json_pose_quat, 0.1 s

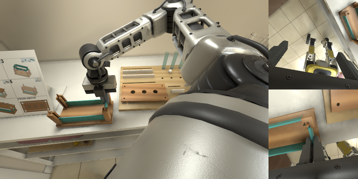R 364 -185 957, -1 2 -100, -70 -71 0, 4. L 365 171 1254, 0 0 -100, 0 -100 0, 110. Base. Head -49 48. Camera 91 -60 1333, 44 -51 -74, -76 -65 0
{"right": {"position": [0.364, -0.185, 0.957], "rotation": [0.005, -0.925, 0.379, 0.009], "gripper": 0.004}, "left": {"position": [0.365, 0.171, 1.254], "rotation": [0.000, 1.000, 0.001, 0.000], "gripper": 0.110}, "base": [0.000, 0.000, 0.000], "head": [-0.858, 0.840]}

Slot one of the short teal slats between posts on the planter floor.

{"right": {"position": [0.364, -0.185, 0.927], "rotation": [0.006, -0.926, 0.379, 0.009], "gripper": 0.000}}
